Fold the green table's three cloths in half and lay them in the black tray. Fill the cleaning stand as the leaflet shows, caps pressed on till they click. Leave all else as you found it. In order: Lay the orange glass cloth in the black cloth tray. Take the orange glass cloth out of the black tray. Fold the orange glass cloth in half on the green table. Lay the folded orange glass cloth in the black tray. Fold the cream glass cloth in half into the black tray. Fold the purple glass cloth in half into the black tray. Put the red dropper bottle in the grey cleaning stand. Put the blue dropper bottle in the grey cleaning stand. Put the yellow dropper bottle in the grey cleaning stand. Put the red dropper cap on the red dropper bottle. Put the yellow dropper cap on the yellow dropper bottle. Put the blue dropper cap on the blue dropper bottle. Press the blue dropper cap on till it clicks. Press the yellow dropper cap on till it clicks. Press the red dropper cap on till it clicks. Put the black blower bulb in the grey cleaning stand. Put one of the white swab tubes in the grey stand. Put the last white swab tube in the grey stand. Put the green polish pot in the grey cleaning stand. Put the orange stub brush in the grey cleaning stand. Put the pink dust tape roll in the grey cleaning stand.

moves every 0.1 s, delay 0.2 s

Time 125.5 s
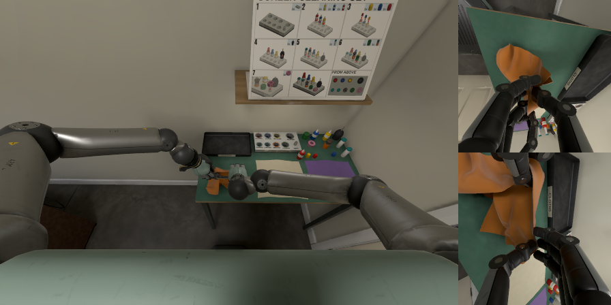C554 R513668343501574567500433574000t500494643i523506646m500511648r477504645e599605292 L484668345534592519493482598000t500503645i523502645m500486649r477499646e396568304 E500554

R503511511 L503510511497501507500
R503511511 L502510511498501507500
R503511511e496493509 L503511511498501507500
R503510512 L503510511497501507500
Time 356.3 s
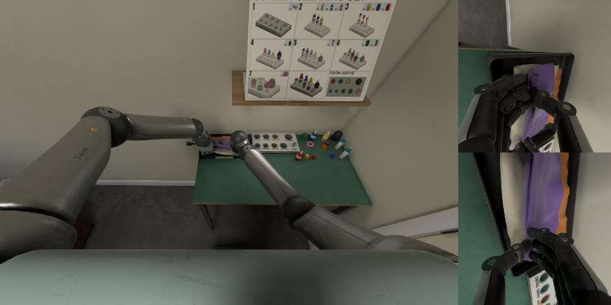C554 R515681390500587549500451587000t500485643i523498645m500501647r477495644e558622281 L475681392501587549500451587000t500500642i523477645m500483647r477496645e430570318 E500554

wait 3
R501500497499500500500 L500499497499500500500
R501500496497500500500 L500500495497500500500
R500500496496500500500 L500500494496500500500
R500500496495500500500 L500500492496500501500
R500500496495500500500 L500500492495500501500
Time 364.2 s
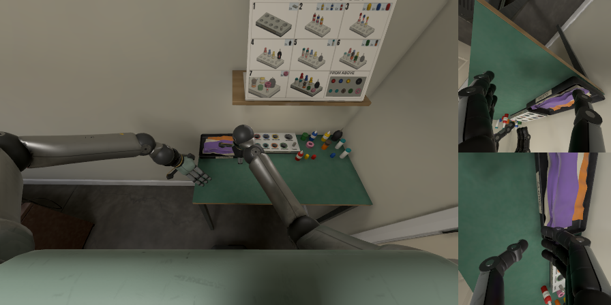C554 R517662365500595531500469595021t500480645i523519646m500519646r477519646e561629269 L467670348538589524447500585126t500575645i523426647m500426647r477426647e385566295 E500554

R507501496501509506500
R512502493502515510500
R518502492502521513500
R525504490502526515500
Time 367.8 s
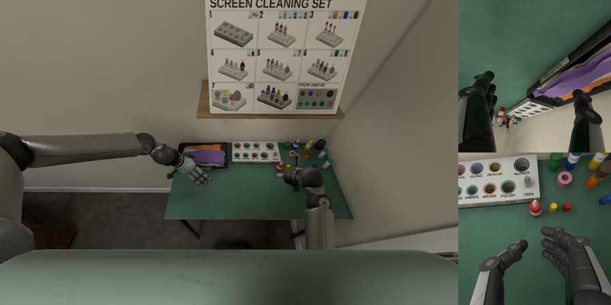C554 R571669339500586550600500500021t500480645i523519646m500519646r477519646e560635222 L467671349539589524447500585126t500575645i523426647m500426647r477426647e386566296 E500554

hold
hold
R501500507t500497500i500502500m500502500r500503500
R502500515t500494500i500506500m500506500r500506500
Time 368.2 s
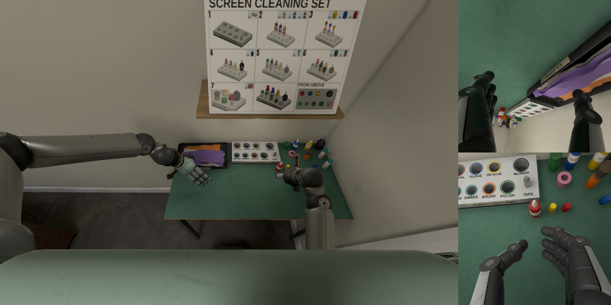C554 R571669339500586550600500500021t500480645i523519646m500519646r477519646e560635222 L467671349539589524447500585126t500575645i523426647m500426647r477426647e386566296 E500554

R502501522t500491500i500509500m500509500r500509500
R502501525t500491500i500509500m500509500r500509500
R501502524
R500503521
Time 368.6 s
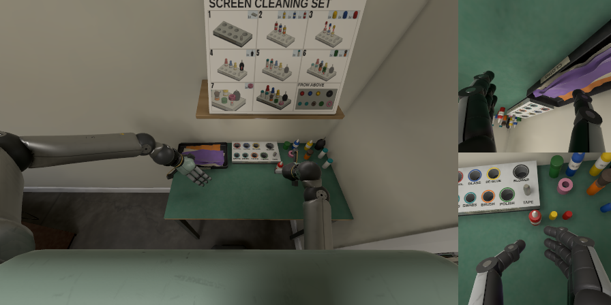C554 R571669346500587550600500500034t500474645i523525646m500525647r477525646e561636228 L467671349539589524447500585126t500575645i523426647m500426647r477426647e385566295 E500554

R501508517
R501512515
R501513510
R501511505
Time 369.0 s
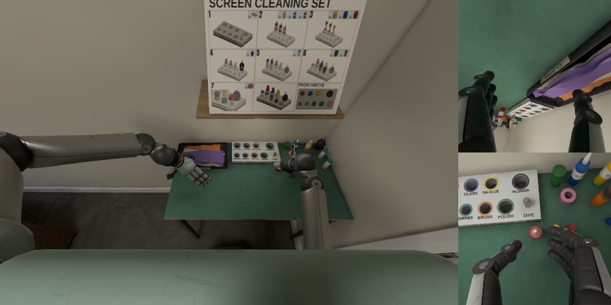C554 R571672356500587550600500500043t500469645i523530646m500530647r477530646e565636237 L467671348539589524447500585126t500575645i523426647m500426647r477426647e385566295 E500554

R501507502
hold
hold
hold
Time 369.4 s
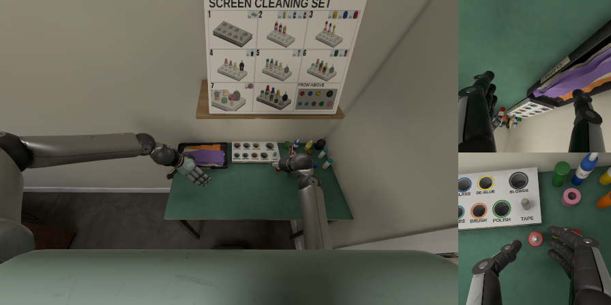C554 R572677358500587550600500500043t500469645i523530646m500530647r477530646e567636239 L467671348539589524447500585126t500575645i523426647m500426647r477426647e385566295 E500554

hold
R500499499
R499499499
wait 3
R501502501
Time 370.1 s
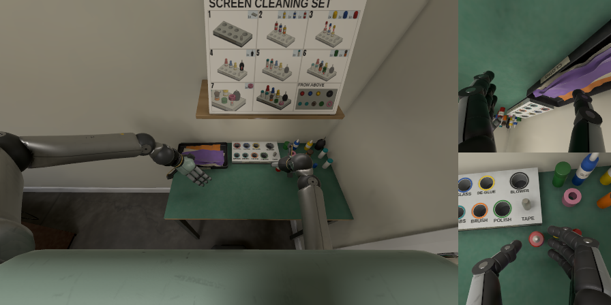C554 R571677358500586550600500500043t500469645i523530646m500530647r477530646e567636239 L467671349539589524447500585126t500575645i523426647m500426647r477426647e385566295 E500554

R501505502
R501507502
R502508503e507499505
R502507503
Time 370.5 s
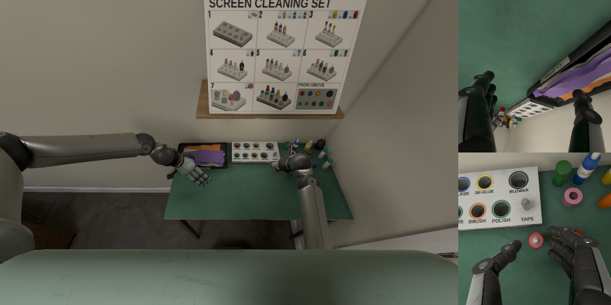C554 R571678359500587550600500500043t500469645i523530646m500530647r477530646e568636240 L467671349539589524447500585126t500575645i523426647m500426647r477426647e385566295 E500554

R501504501
R500502500
hold
hold
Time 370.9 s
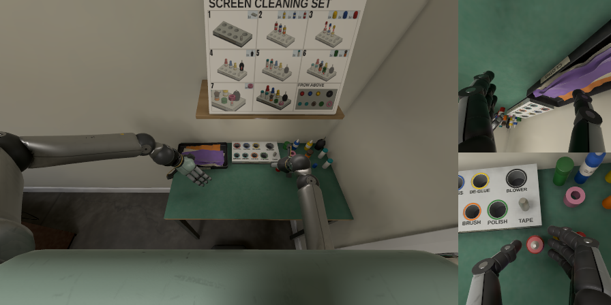C554 R572681360500586550600500500043t500469645i523530646m500530647r477530646e570636241 L467671348539589524447500585126t500575645i523426647m500426647r477426647e385566295 E500554

hold
Rt500504500i500497500m500497500r500497500
R501499498t500506500i500493500m500493500r500493500
Ri500490500m500490500r500490500
Rt500506500i500495500m500495500r500496500
Rt500506500i500495500m500495500r500495500
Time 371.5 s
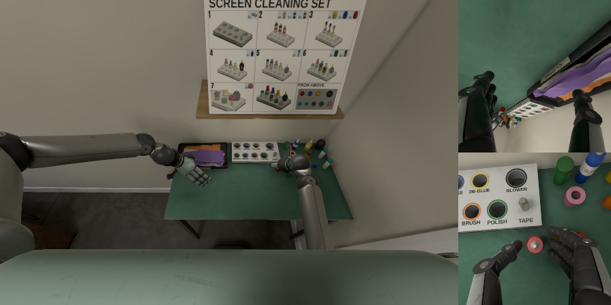C554 R572681360500586550600500500038t500471645i523527646m500527647r477527646e570636241 L467671348539589524447500585126t500575645i523426647m500426647r477426647e385566295 E500554

Rt500503499i500499500m500499500r500499500
Rt500510497i500495499m500494499r500495499
Rt500516494i500492498m500490497r500492498
Rt500516493i500492497m500489496r500492497
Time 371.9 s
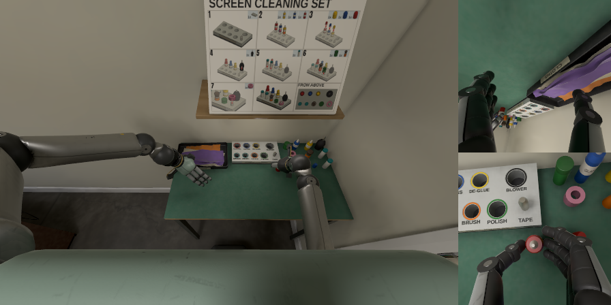C554 R572681360500586550600500500028t500477645i523521646m500522647r477521646e570636241 L467671348539589524447500585126t500575645i523426647m500426647r477426647e385566295 E500554

Rt500514495i500493498m500486496r500493498
Rt500508498i500497500m500487497r500497500
Rt500506499i500500501m500487497r500499501
Rt500505499i500501501m500488497
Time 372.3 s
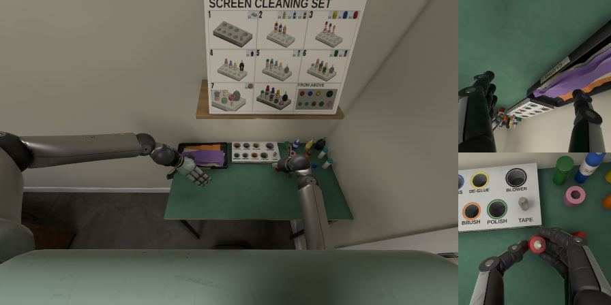C554 R572681360500586550600500500024t500483643i523513644m500524647r477513644e570636241 L467671348539589524447500585126t500575645i523426647m500426647r477426647e385566295 E500554

Rt500503500i500503501m500490498r500502501
Rt500501500i500504501m500491498r500504501
Rt500499500m500492498
Ri500503501m500493498r500504501
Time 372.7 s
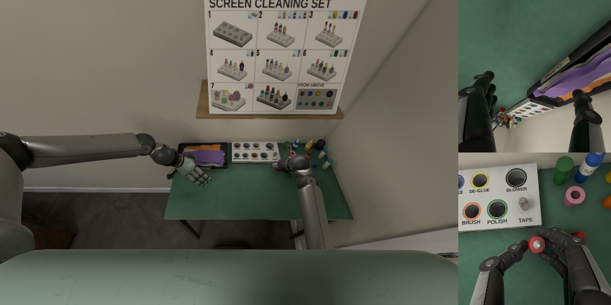C554 R572681360500586550600500500025t500481644i523513645m500524648r477513645e570636241 L467671349539589524447500585126t500575645i523426647m500426647r477426647e385566295 E500554

Rm500494498
Rt500501500
R500495499t500503499m500493498
R500487499t500505499r500499500
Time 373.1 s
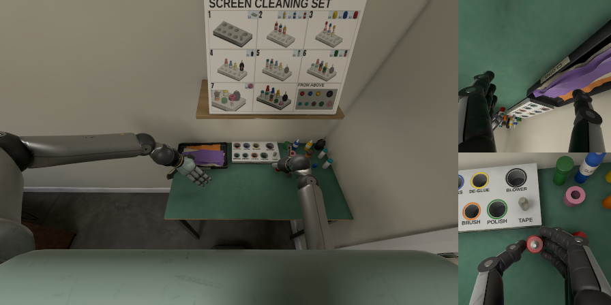C554 R572681360500586550600500500026t500478645i523517646m500522647r477517646e570636241 L467671348539589524447500585126t500575645i523426647m500426647r477426647e385566295 E500554

R497479501i500499499
R491474502
R484476505500499500500
R476481509t500504499
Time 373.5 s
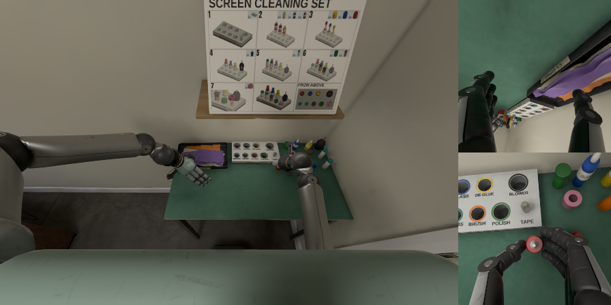C554 R571676361500586550600500500026t500478645i523517646m500521647r477517646e568636241 L467671348539589524447500585126t500575645i523426647m500426647r477426647e385566295 E500554

R473487512500498499500i500501501
R475493514500496498500m500494499
R476496517500495498500t500503499
R475497519500495499500r500501500
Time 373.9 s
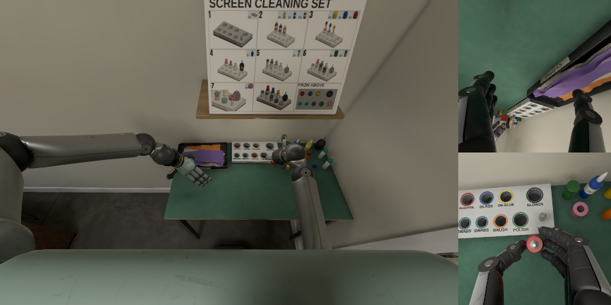C554 R562668364500587550600499502026t500478645i523516646m500521647r477517646e569635246 L467671349539589524447500585126t500575645i523426647m500426647r477426647e385566295 E500554

R474497520500495499500m500494498
R473498520500494498500t500502499m500495498
R474498520500495498500i500501500
R474498518500496499500
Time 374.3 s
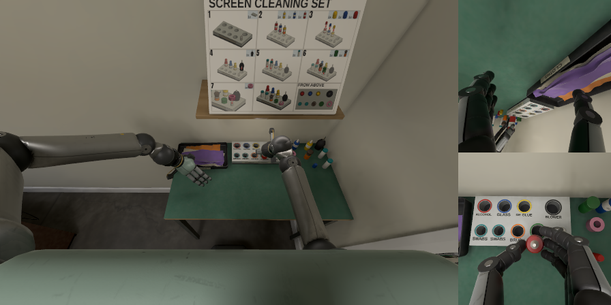C554 R550667373498587550599497509026t500478645i523517646m500522647r477517646e570633256 L467671348539589524447500585126t500575645i523426647m500426647r477426647e385566295 E500554

R472499517500496500500t500505499i500499500m500494499r500499500e493492524
R471500516501496501500t500507498i500498499m500493498
R471500516501496501500r500498499
R471500516500496500500
